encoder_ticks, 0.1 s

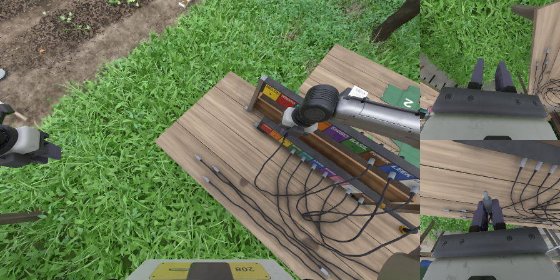R joints 94 59 -106 119 85 -78 81, 446 -282 236, 1 0 -100, -36 -93 0, 12. L joints 106 94 -99 128 93 -96 55, 330 451 333, 0 0 -100, 34 -94 0, 25. Torso joints 417. Base. Head 0 69. Camera 216 0 740, 36 0 -93, 0 -100 0
3115,2721,841,3398,3016,1164,2965,12,3254,3117,917,3510,3112,958,2671,25,417,0,0,2048,2048,2831

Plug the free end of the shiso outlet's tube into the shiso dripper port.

3133,2827,845,3469,3016,1138,3008,0,3254,3117,917,3510,3110,959,2672,25,418,0,0,2048,2048,2830
